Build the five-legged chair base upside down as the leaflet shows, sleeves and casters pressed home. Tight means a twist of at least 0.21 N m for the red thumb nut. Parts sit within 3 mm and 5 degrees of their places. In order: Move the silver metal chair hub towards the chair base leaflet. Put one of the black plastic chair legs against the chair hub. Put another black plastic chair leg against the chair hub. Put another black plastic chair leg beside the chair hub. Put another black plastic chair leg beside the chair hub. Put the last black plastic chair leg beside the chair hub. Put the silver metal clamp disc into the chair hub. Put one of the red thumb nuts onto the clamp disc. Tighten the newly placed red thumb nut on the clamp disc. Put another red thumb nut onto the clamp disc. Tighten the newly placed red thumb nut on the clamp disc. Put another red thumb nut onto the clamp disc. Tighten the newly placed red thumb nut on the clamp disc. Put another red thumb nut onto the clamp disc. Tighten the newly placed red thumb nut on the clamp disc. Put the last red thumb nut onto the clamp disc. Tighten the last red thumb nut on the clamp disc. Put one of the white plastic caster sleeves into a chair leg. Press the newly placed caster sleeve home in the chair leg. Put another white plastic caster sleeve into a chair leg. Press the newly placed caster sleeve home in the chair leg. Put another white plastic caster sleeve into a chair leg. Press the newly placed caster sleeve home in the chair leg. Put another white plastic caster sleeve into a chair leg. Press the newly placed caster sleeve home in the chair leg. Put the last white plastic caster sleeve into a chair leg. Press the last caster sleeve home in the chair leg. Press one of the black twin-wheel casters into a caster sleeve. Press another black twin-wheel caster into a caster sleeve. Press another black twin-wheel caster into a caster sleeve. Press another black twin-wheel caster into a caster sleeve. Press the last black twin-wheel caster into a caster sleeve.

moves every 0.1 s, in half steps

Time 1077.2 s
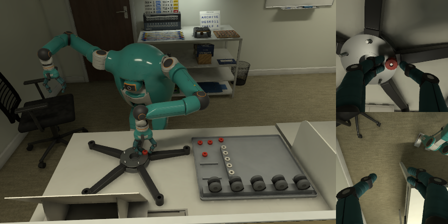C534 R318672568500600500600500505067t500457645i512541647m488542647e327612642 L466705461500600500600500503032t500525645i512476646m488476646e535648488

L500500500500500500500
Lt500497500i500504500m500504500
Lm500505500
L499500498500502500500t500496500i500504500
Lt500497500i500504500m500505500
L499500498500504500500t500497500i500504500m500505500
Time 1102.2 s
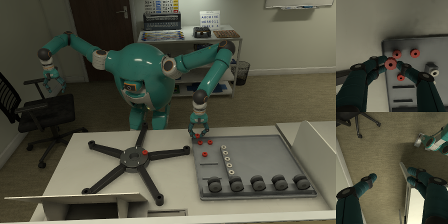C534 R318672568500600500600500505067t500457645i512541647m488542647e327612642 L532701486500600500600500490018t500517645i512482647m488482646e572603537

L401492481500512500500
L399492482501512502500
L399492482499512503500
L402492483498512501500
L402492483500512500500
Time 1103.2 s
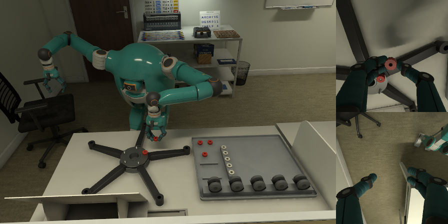C534 R318672568500600500600500505067t500457645i512541647m488542647e327612642 L477696476499600500594501467018t500517645i512482647m488482646e552635496

L402494483498512501500e412530443
L404492482498512501500
L413498486500510500500
L431504490500508500500
L460512494
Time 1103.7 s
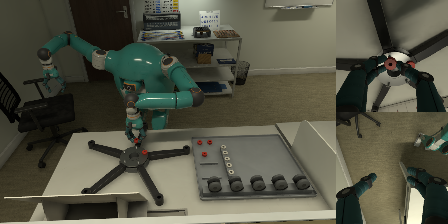C534 R318672568500600500600500505067t500457645i512541647m488542647e327612642 L454696472500600500591500458018t500517645i512482647m488482646e529642484

L486518496
hold
L500504500
hold
hold
hold
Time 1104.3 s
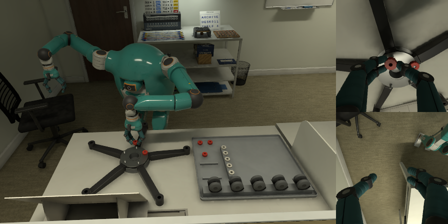C534 R318672568500600500600500505067t500457645i512541647m488542647e327612642 L453698472499600500591501458018t500517645i512482647m488482646e527643484

L504512498502502504500
L505522497505502504500
L504522498505500504500
L502518499
L500518500500500500500t500482492i500517493m500514494
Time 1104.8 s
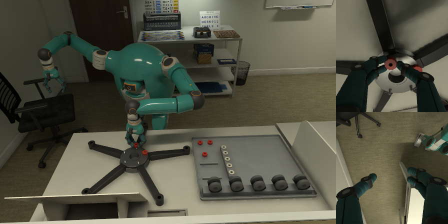C534 R318672568500600500600500505067t500457645i512541647m488542647e327612642 L454703471496600503590504458018t500517645i512482647m488482646e529646485

L500520500
hold
hold
L499506498500544500500t500479491i500519493m500516494
L499506498499588498500t500475488i500522491m500519492
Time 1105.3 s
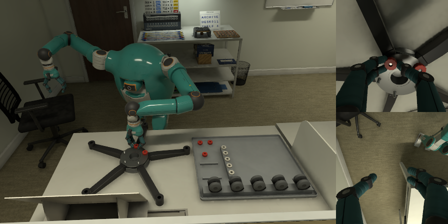C534 R318672568500600500600500505067t500457645i512541647m488542647e327612642 L454705471497600503579504438017t500517645i512482647m488483646e529647485

L499506498499602498500i500523490
L497508499501604497500m500520492
L497508499501606497500
L497508499500604500500e491492496
L497508499500606500500
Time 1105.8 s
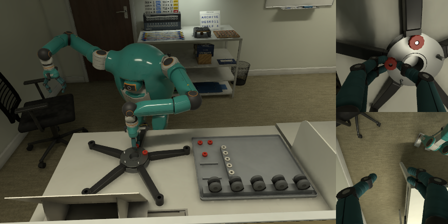C534 R318672568500600500600500505067t500457645i512541647m488542647e327612642 L453705471501600504493504400017t500516645i512482646m488483646e526645483

L498508501499606498500
L498508501499604498500
L498508501500604500500
L498508501500606500500
L498508501499606498500
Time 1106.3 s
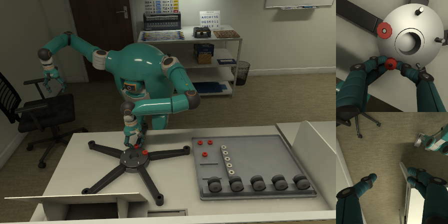C534 R318672568500600500600500505067t500457645i512541647m488542647e327612642 L452705472504600501413504450017t500516645i512482646m488483646e524644483

L499508503499606498500
L499508503500604500500e500492500
L499508503500604500500e503490501
L499508503500606500500e503496501
L499508503500606500500e503496501
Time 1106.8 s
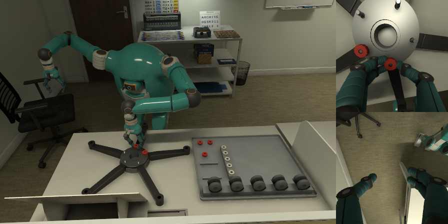C534 R318672568500600500600500505067t500457645i512541647m488542647e327612642 L453705472503600497410504544017t500516645i512482646m488483646e524642483

L501508502500606500500
L501508502500606500500
L501508502499604498500
L501508502499604498500
L501508502500606500500
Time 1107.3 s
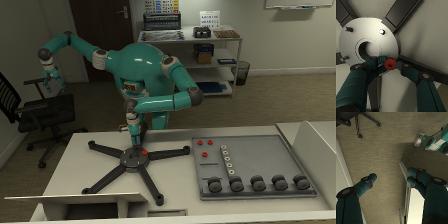C534 R318672568500600500600500505067t500457645i512541647m488542647e327612642 L453705473500600495487505599017t500516645i512482646m488483646e527640483

L502508499502606499500
L502508499502606499500
L502508499500604500500e505492502
L502508499500604500500
L502508499499604498500
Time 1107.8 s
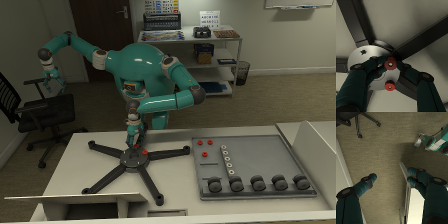C534 R318672568500600500600500505067t500457645i512541647m488542647e327612642 L454705472496600498575504566017t500516645i512482646m488483646e530638484

L499508498499598498500
L500508500500562500500
hold
hold
L499508503502502499500
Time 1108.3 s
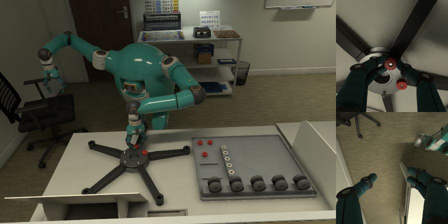C534 R318672568500600500600500505067t500457645i512541647m488542647e327612642 L454705472495600499594505535017t500516645i512482646m488483646e530638484

hold
hold
L498504501501498497500t500481492i500518493m500515495
L497502499502498495500t500493497i500506498m500505498
L497500499501498493500t500501500i500499500m500499500
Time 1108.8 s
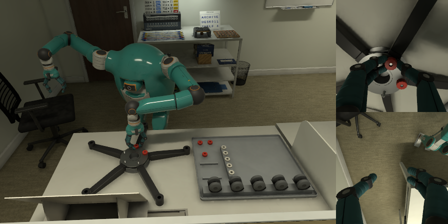C534 R318672568500600500600500505067t500457645i512541647m488542647e327612642 L454705472498600500594502535019t500518645i512482647m488483646e529638484

L497498499499490494500t500502500i500498500m500498500
L497498499501454497500t500502500i500497500m500497500
L497498499500414500500t500503500i500496500m500496500
L496500502501396502500t500504500i500496500e497498499
L496500502501392502500t500505500m500497501
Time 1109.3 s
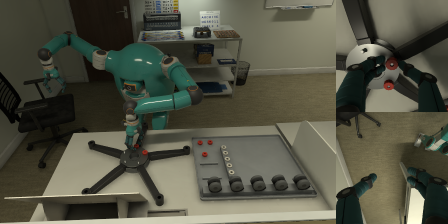C534 R318672568500600500600500505067t500457645i512541647m488542647e327612642 L453705472500600500553500585029t500523646i512477647m488478646e527638483

L500500500500392500500t500503500
L500502500500392500500t500501500
L500500500501392502500m500499500
L498500501501392502500
L500500500500392500500
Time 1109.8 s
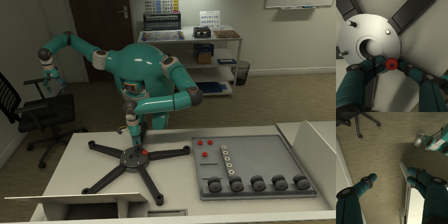C534 R318672568500600500600500505067t500457645i512541647m488542647e327612642 L453705472500600500455500589032t500525646i512476647m488476647e527640483

L499500498500392500500e497498499
L499500498500392500500
L499500498500392500500
L500500500501392502500
L500500500501392502500
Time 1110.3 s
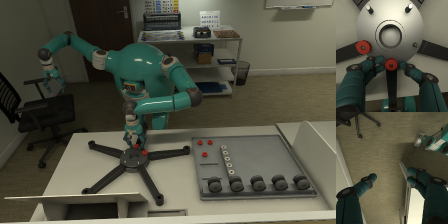C534 R318672568500600500600500505067t500457645i512541647m488542647e327612642 L453704472500600500400500508032t500525646i512476647m488476647e526641483

L502500499500392500500
L499500498500392500500e500498500
L499500498501392502500
L502500499501392502500
L502502499500392500500
